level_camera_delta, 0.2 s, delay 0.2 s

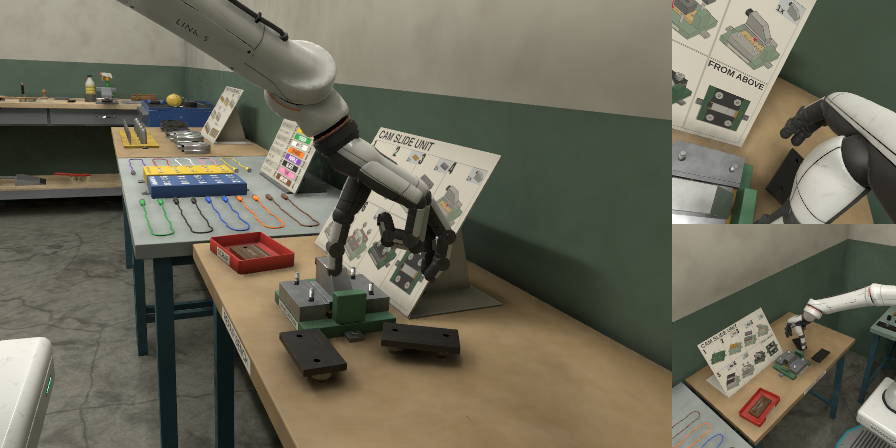R 82 277 804, -1 100 0, 100 1 8, 120, tips 21 -4 177, 33 137 178, 9 137 178, -14 57 94, -30 56 85. Base. Camera 389, 1 26 97, 100 -4 0

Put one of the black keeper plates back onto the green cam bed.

R536525465500517500501t500500500i500500500m500500500r500500500l500500500 B500500500
